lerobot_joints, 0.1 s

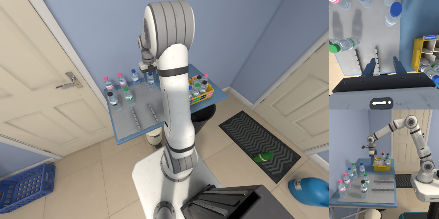R joints 13 20 100 0 60 -9, 564 -114 226, 1 -1 -100, -6 -100 1, 50. Torso joints 529. Base. Camera -12 113 692, 52 -30 -80, -50 -86 0
{"j1.pos": 12.6, "j2.pos": 20.4, "j3.pos": 99.5, "j4.pos": -0.3, "j5.pos": 59.5, "j6.pos": -9.0, "grip.pos": 46, "t1.pos": 529.2, "forward.pos": 0.0, "left.pos": 0.0, "turn_left.pos": 0.0}

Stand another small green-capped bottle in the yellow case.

{"j1.pos": 6.6, "j2.pos": 21.0, "j3.pos": 98.2, "j4.pos": 0.0, "j5.pos": 60.2, "j6.pos": -3.1, "grip.pos": 46, "t1.pos": 529.2, "forward.pos": 0.0, "left.pos": 0.0, "turn_left.pos": 0.0}
